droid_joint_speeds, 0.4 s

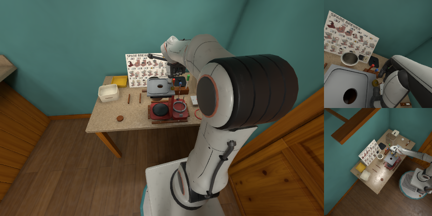R joints 4 3 108 -39 45 33, 638 -84 291, 0 0 -100, 85 -53 0, 21, tips 24 37 155, 24 96 157, 9 62 105, -14 57 92, -31 55 84. Torso joints 474. Base. Camera 16 138 786, 62 -15 -77, -24 -97 0

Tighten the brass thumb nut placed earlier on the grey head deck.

[0.00, -0.02, -0.03, 0.01, 0.05, -0.05, 0.85, 0.000, 0.000, 0.000, 0.000, 0.000, 0.000, 0.000, 0.000, 0.000, 0.000, 0.000, 0.000, 0.000, 0.000, 0.000, 0.000, 0.000, 0.000, 0.000]
